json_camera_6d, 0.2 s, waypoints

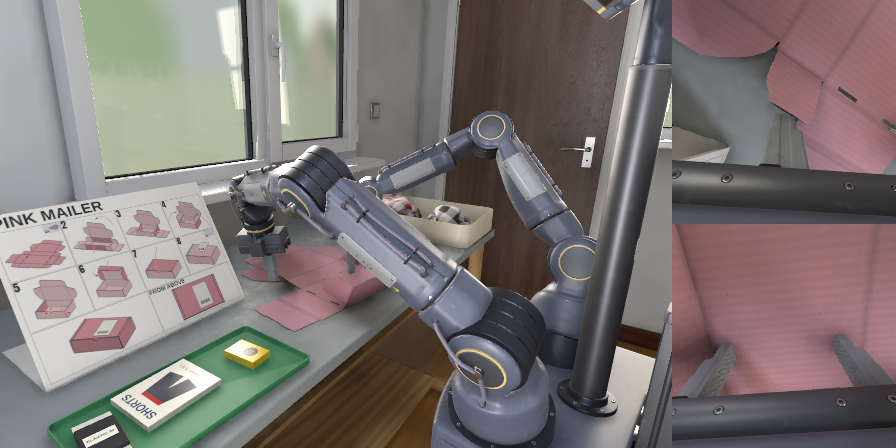R 81 133 1105, -1 96 27, -72 -20 67, 98. L -150 121 1002, 16 88 44, 96 -3 -29, 0. Base. Camera 447, 1 -96 -28
{"right": {"position": [0.081, 0.133, 1.105], "rotation": [-0.694, 0.193, -0.694, -0.720, -0.195, 0.666], "gripper": 0.098}, "left": {"position": [-0.150, 0.121, 1.002], "rotation": [0.244, -0.467, 0.850, 0.957, -0.029, -0.290], "gripper": 0.000}, "base": [0.000, 0.000, 0.000]}

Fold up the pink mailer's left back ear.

{"right": {"position": [0.081, 0.141, 1.106], "rotation": [-0.693, 0.192, -0.695, -0.721, -0.193, 0.666], "gripper": 0.098}, "left": {"position": [-0.147, 0.124, 1.005], "rotation": [0.232, -0.473, 0.850, 0.957, -0.043, -0.286], "gripper": 0.000}, "base": [0.000, 0.000, 0.000]}
